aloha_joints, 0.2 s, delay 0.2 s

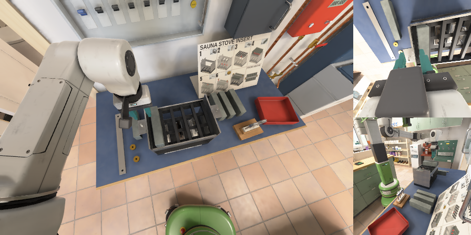R joints -92 77 87 95 -77 -94 -17, 685 327 265, 0 2 -100, 26 -96 -2, 39. Torso joints 532. Camera 502 197 650, 41 1 -91, 3 -100 0
[-1.599, 1.350, 1.512, 1.652, -1.337, -1.643, -0.304, 0.41, 0.532]

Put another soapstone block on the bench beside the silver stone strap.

[-1.626, 1.322, 1.561, 1.790, -1.322, -1.641, -0.413, 0.41, 0.531]
